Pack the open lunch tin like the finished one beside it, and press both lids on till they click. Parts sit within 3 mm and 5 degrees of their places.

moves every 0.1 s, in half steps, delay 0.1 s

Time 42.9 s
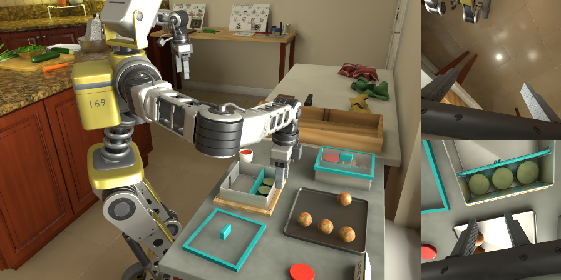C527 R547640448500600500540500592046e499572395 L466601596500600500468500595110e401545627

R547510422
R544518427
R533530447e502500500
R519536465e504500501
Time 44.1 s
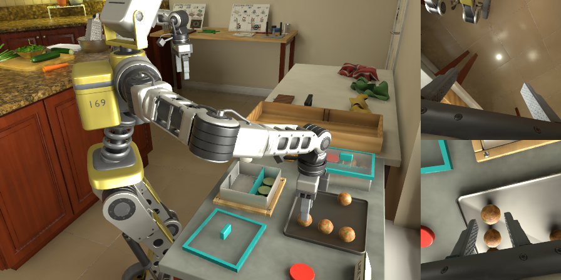C527 R557652431500600500540500592046e499574395 L466601596500600500468500595110e401545627

R498532500
R500528500
R500516500
hold
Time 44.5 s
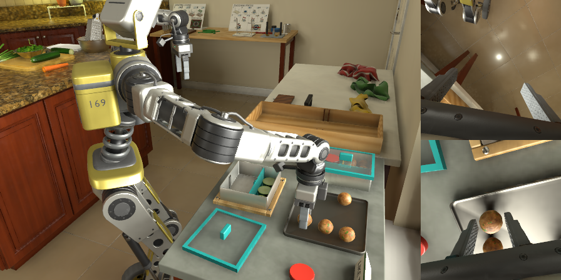C527 R557657431500600500540500592046e500575396 L466601596500600500468500595110e401545627

hold
R500500500500500500487
hold
hold
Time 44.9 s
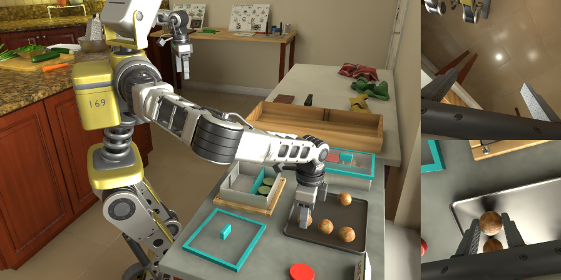C527 R557657431500600500540500592036e500575396 L466601596500600500468500595110e401545627

hold
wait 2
R500466500
R498430502
R492418511
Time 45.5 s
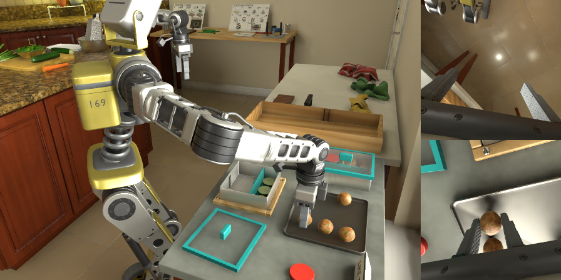C527 R557650432500600500540500592034e498574395 L466601596500600500468500595110e401545627

R483428525
R470446545
R457464565
R445482579
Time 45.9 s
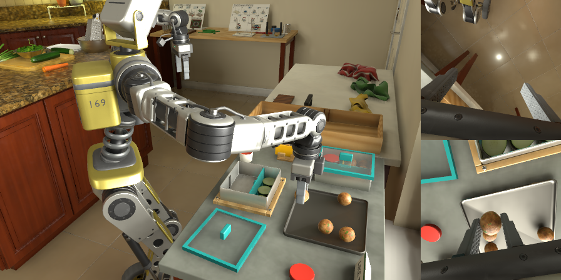C527 R552638439500600500540500592034e497572393 L466601596500600500468500595110e401545627

R440494586e518490514 Le500500500
R438500588
R438500590
R436502590
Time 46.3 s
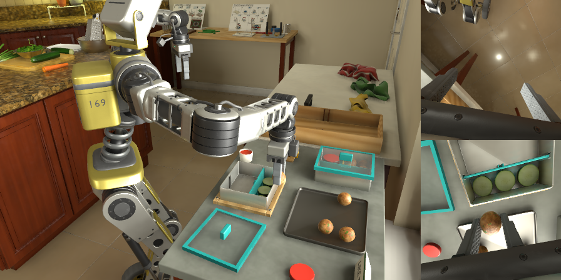C527 R539637457500600500540500592034e502570397 L466601596500600500468500595110e401545627

R438502590
R438504590
R440508586e553494559
R450520572e549498562
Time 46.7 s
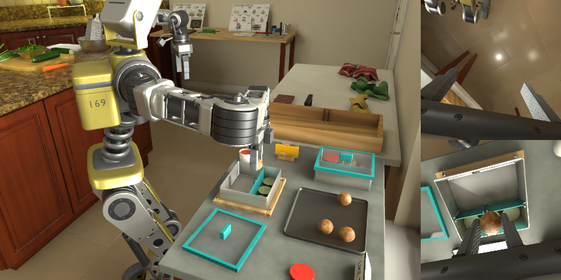C527 R523638479500600500540500592034e513570409 L466601596500600500468500595110e401545627

R463526554
R480520529
R493508507
hold
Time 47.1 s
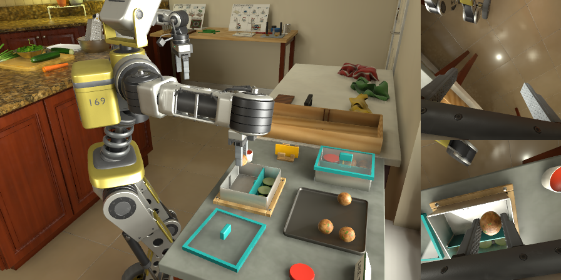C527 R518642486500600500540500592034e518571416 L466601596500600500468500595110e401544628

hold
R500514500
R500530500
R500538500
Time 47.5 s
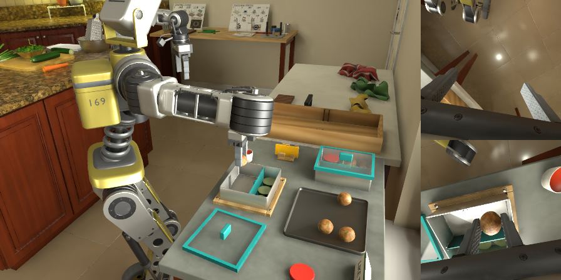C527 R518645486500600500540500592034e518572416 L466601596500600500468500595110e401544628

R502538500
R500538500
R500538500
R500534500
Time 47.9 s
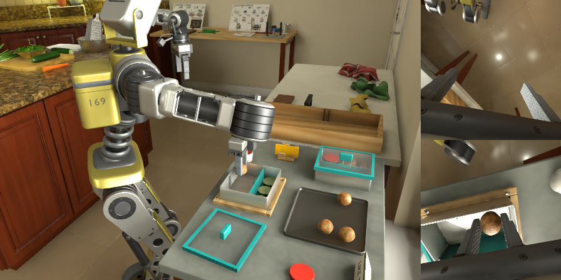C527 R518653486500600500540500592034e519576417 L466601596500600500468500595110e401544628

R500528500
R500516500
R500506500500500500507
hold
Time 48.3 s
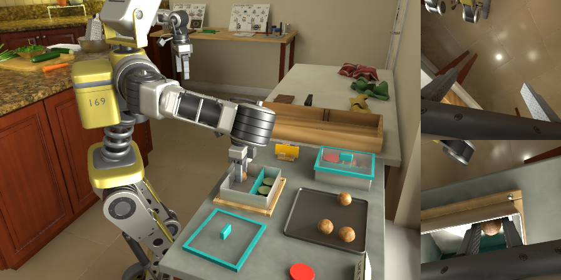C527 R518657486500600500540500592035e519578418 L466601596500600500468500595110e401544628

hold
hold
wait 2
R500452500
R503408495
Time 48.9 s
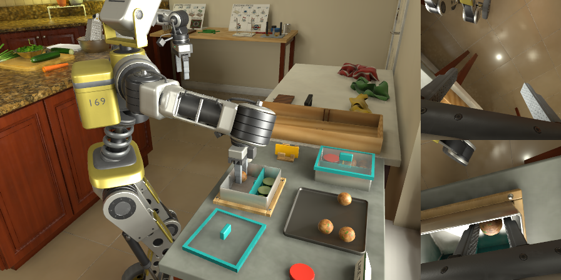C527 R518656486500600500540501592041e519577417 L466601596500600500468500595110e401544628

R520410473
R541440448500500500506
R557468431e453480442
R563486422e454490446
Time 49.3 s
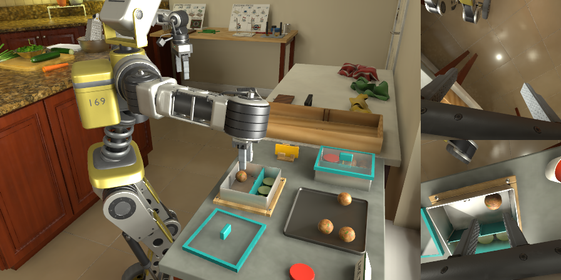C527 R524640478500600500540500592047e512570407 L466601596500600500468500595110e401544627

R565496420e455498452
R565500418e463500465
R565500418
R565500420
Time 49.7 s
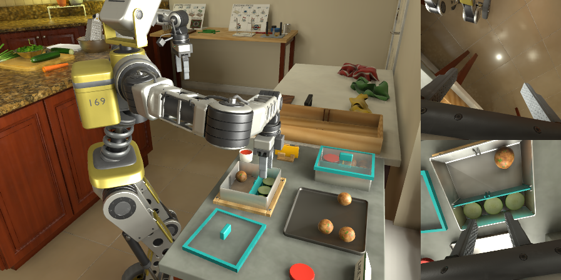C527 R539639461500600500540500592047e503570398 L466601596500600500468500595110e401544628

R565502420
R565500420
R563500420
R563502420
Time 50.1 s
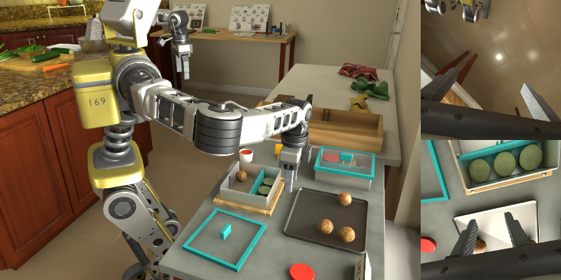C527 R553639444500600500540500592047e500571396 L466601596500600500468500595110e401544628

R565510420
R562520426
R547534445
R529542463e518502512
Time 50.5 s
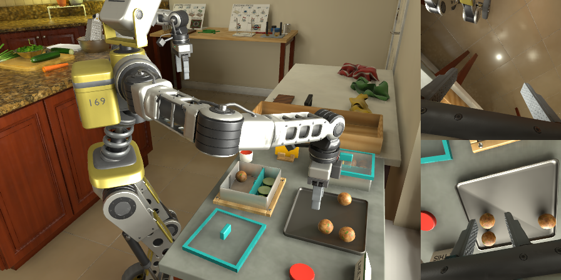C527 R566642427500600500540500592047e503572398 L466601596500600500468500595110e401544628

R514530482
hold
hold
hold
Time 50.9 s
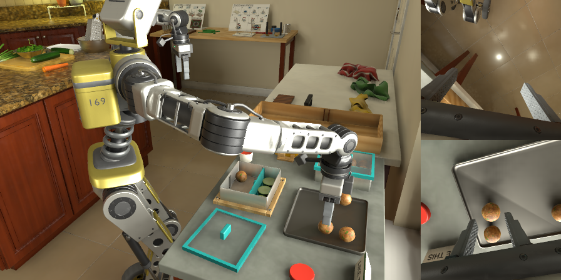C527 R569647424500600500540500592047e504572399 L466601596500600500468500595110e401544628

R500520502
R500540502
R500550500
R500544500
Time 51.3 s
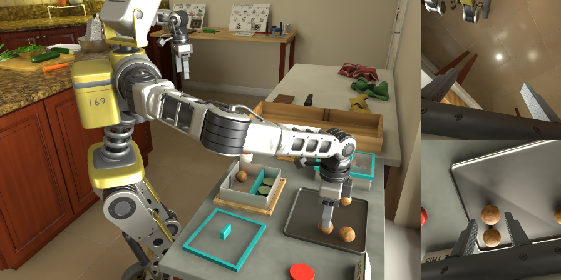C527 R569652424500600500540500592047e505574400 L466601596500600500468500595110e401544627

R498528500
hold
hold
R500498500500500500487
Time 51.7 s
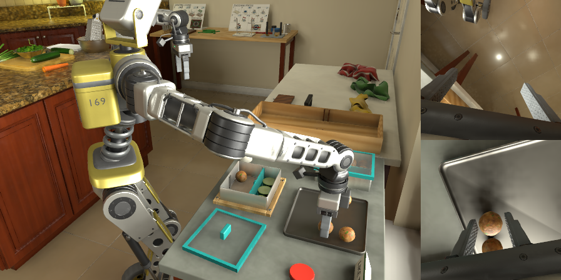C527 R569657424500600500540500592047e506575401 L466601596500600500468500595110e401544627

hold
hold
hold
hold
hold
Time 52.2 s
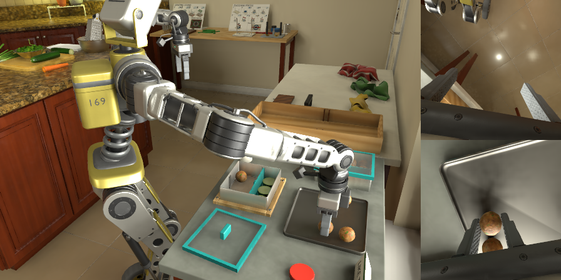C527 R569657424500600500540500592035e506575401 L466601596500600500468500595110e401544627

R500466500
R500432500500500500497
R493420509500500500496
R485430520500500500509
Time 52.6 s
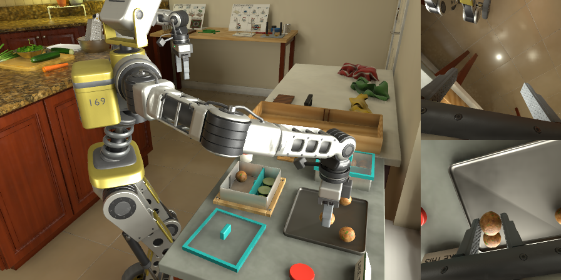C527 R568646425500600500540500592033e503572398 L466601596500600500468500595110e401544627

R473448538
R462464556
R452480572
R446492577
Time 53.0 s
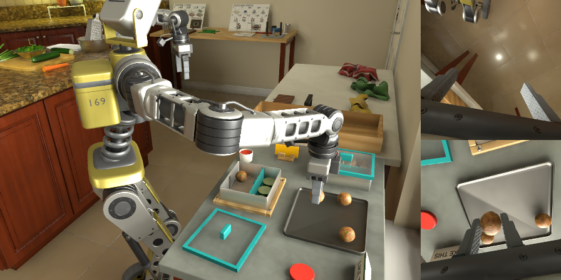C527 R559637438501600500540500592034e501571396 L466601596500600500468500595110e401544627

R443498581
R441500583e512494510
R441500583e519492517
R441500583e523494519
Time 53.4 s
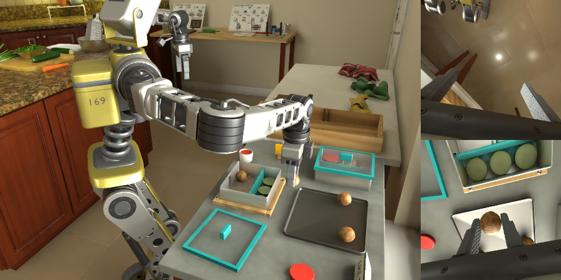C527 R546637456501600500540500592034e503569398 L466601596500600500468500595110e401544628

R441500581e528496526
R443500583
R443504583
R445510579
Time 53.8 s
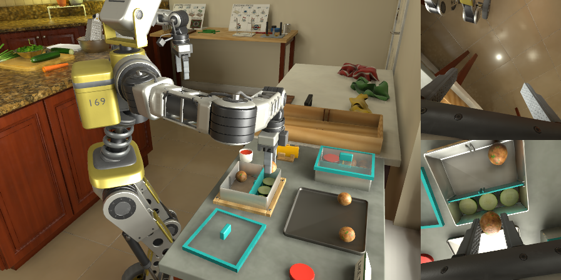C527 R535637471501600500540500592034e510569405 L466601596500600500468500595110e401544627

R455520563
R468526547
R483520525
hold
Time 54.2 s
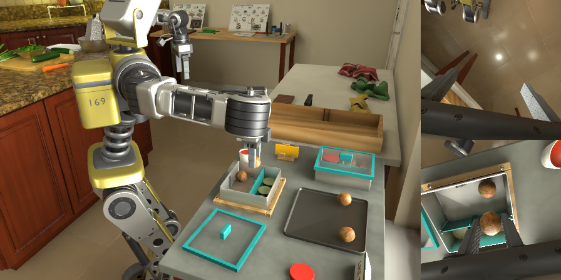C527 R527642482500600500540500592034e516571412 L466601596500600500468500595110e401544627

hold
hold
R500514500
R500528500
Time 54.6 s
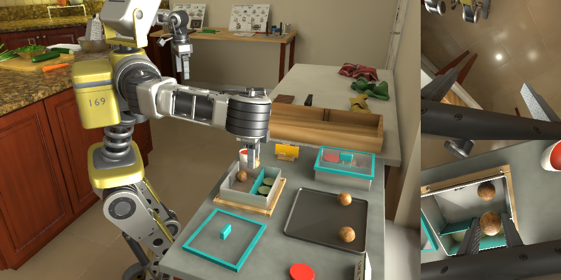C527 R527644482500600500540500592034e516571412 L466601596500600500468500595110e401544627

R498536498
R500538498
R500540500
R500538500
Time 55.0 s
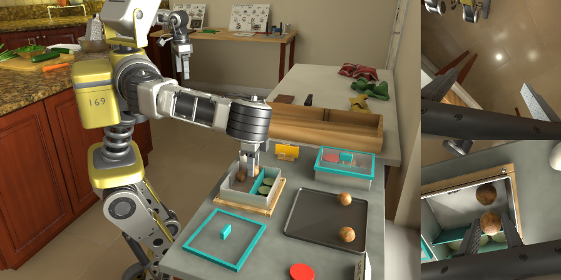C527 R527651482500600500540500592034e517575414 L466601596500600500468500595110e401544628

R500534500e505506509
R500528500
R502516500
R500506500500500500507
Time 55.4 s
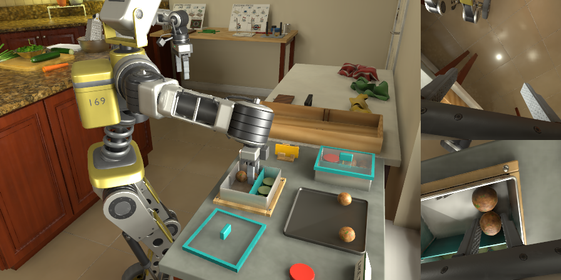C527 R527657482500600500540500592034e518576415 L466601596500600500468500595110e401544628

R500500500
hold
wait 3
R500452500
R506408497
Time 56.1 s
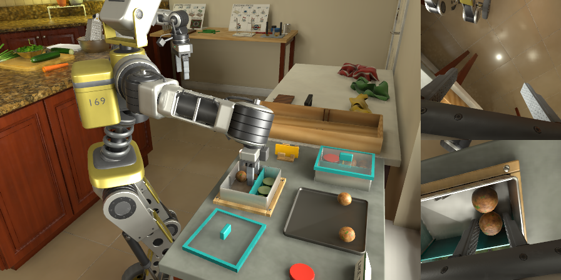C527 R527653482500600500540500592041e517575414 L466601596500600500468500595110e401544628

R530412485
R558440471500500502506
R583468462
R593486458
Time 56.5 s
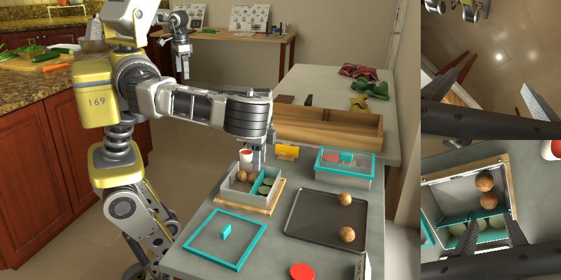C527 R539639477500600500540500592047e514570410 L466601596500600500468500595110e401544628

R595496456
R595500456
R595500456
R595500456
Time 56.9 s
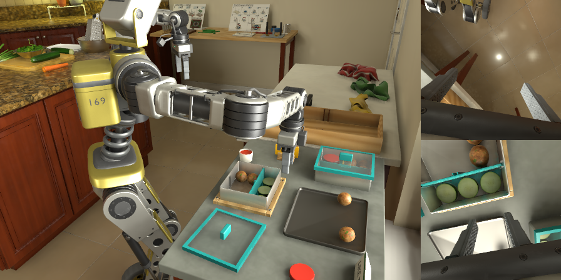C527 R557639468499600500540500592047e516570412 L466601596500600500468500595110e401544628

R595500456e518500528
R595504456e524500537
R595510456
R589518459
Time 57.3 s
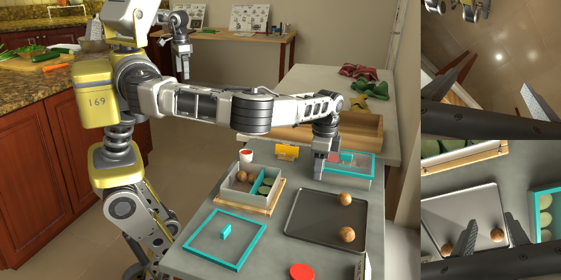C527 R577639459499600500540500592047e521571419 L466601596500600500468500595110e401544627

R568534470
R544544480
R521532491
hold
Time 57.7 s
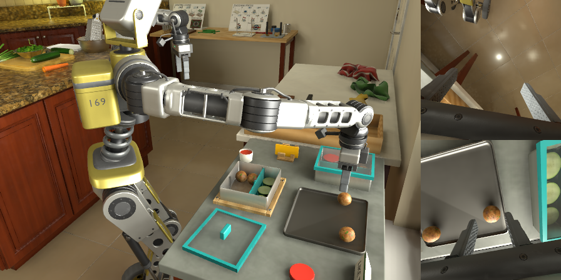C527 R590646453499600500540500592047e525576428 L466601596500600500468500595110e401544627

hold
hold
R502520498
R502540498
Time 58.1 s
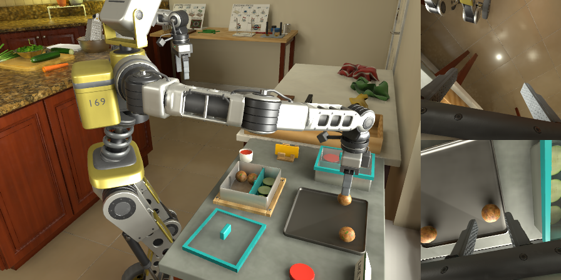C527 R591647453500600500540500592047e525577429 L466601596500600500468500595110e401544627

R500550500
R500544502
R500526500500500498500
R500508500
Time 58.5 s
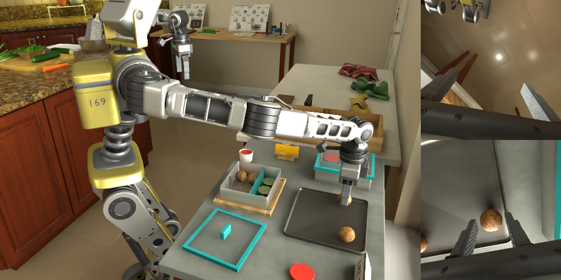C527 R591657453500600500540500592047e525581431 L466601596500600500468500595110e401544627

hold
R500500500500500500487
hold
hold
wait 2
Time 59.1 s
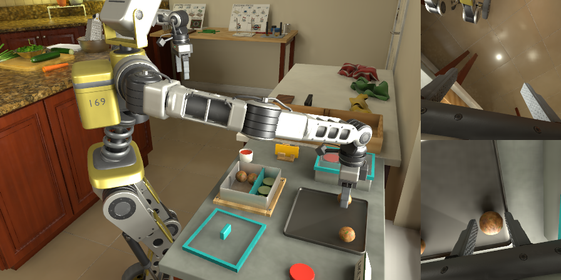C527 R591657453500600500540500592037e525581431 L466601596500600500468500595110e401544627

hold
hold
hold
R500466500
R498430500500500500497
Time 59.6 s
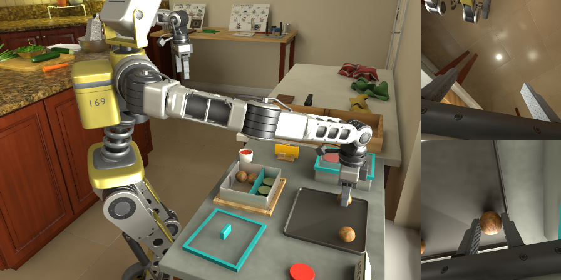C527 R590657453500600500540500592035e525580430 L466601596500600500468500595110e401544627

R486418504500500500496
R469428511500500500509
R446446516
R424464521
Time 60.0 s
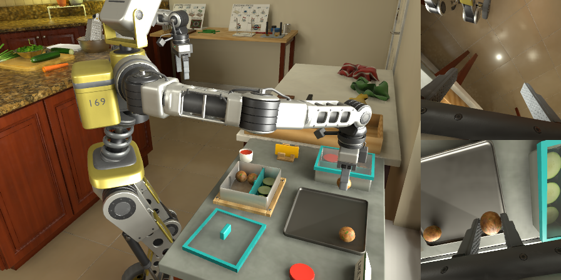C527 R586640454501600500540500592034e521572421 L466601596500600500468500595110e401544627

R407482526
R397494529e466488450
R393500532e467490456
R393500532e470494464
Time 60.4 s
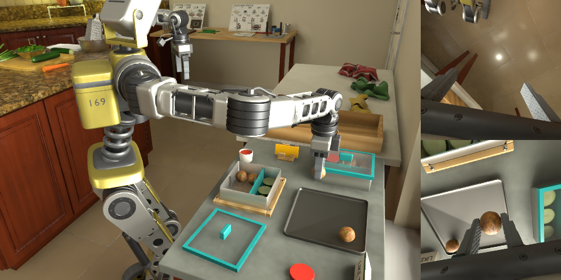C527 R563637461501600500540500592034e514569409 L466601596500600500468500595110e401544627

R393500532
R391502532
R391502532
R393502532
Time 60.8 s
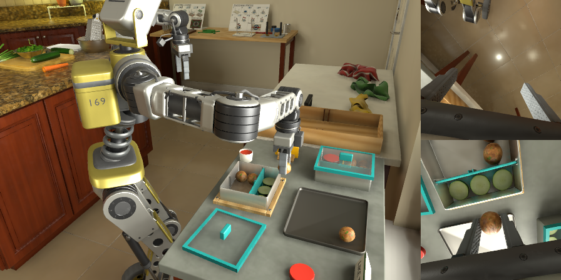C527 R542637466501600500540500592034e508569403 L466601596500600500468500595110e401544628

R393504532
R397510529
R415520525e507504507
R436528519e514506512
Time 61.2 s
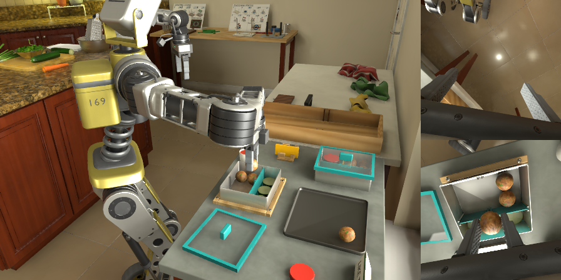C527 R520638473501600500540500592034e508570403 L466601596500600500468500595110e401544627

R465520511e507504507
hold
hold
hold
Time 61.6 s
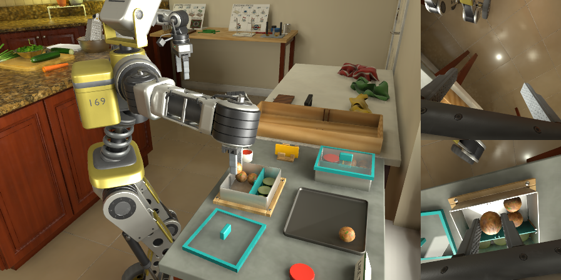C527 R514641474501600500540500592034e509571404 L466601596500600500468500595110e401544627

R500520500
R500538500
R500548500
R500548502
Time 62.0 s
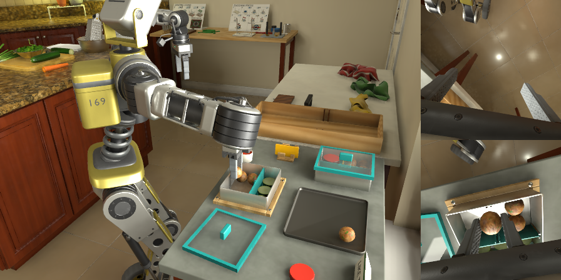C527 R514650475500600500540500592034e510573405 L466601596500600500468500595110e401544628

R500546502
R502542502
R503526508
R506510515
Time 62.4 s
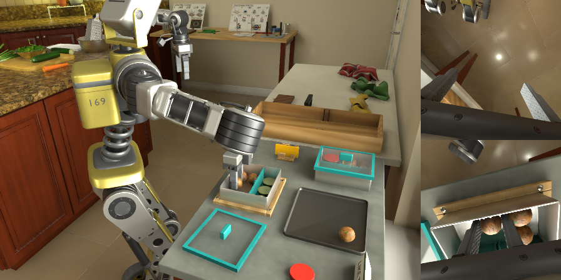C527 R514657476500600500540500592034e512577408 L466601596500600500468500595110e401544628

R509502519
R509500519
R506500511
hold
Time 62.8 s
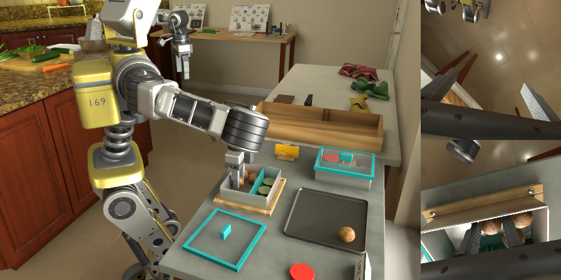C527 R516657479500600500540500592034e515578411 L466601596500600500468500595110e401544628

R497500494
R493500491
hold
R498500498500500502507
